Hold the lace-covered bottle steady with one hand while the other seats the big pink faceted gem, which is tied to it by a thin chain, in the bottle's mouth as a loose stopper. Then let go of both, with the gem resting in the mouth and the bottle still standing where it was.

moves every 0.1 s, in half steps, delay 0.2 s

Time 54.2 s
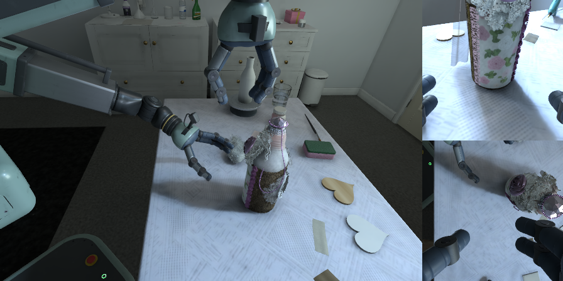C537 R512545348502600501596498528047t500468646i512531647m488531647e488491339 L506607372581540457453500412117t500568645i512434647m488434647e435572392

hold
hold
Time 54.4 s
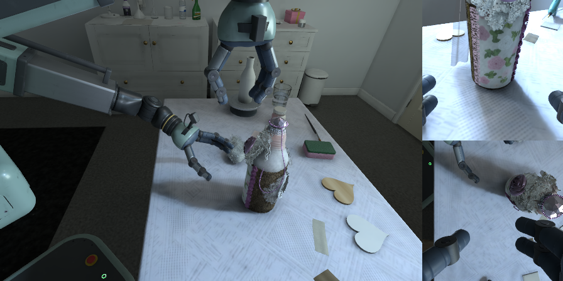C537 R512545348502600501596498528047t500468646i512531647m488531647e488491339 L506607372581540457453500412117t500568645i512434647m488434647e435572392

done
